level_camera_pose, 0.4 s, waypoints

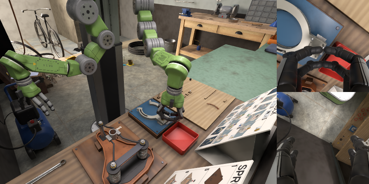R -502 520 584, 0 100 0, 96 0 -28, 126, tips 18 -74 147, 18 74 147, -18 74 147, -18 -74 147. L 146 503 504, 0 100 1, 96 1 -30, 2, tips 19 10 131, 18 -8 132, -18 -6 130, -18 6 130. Base. Camera 1365, 1 58 82, 100 -1 0
R375630396500600500596500472126t500500500i500500500m500500500r500500500 L536626376500600501596501470002t500500500i500500500m500500500r500500500 B500500500

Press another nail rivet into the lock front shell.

L537627376500600500595500470000t500495497i500507496m500505498r500496498
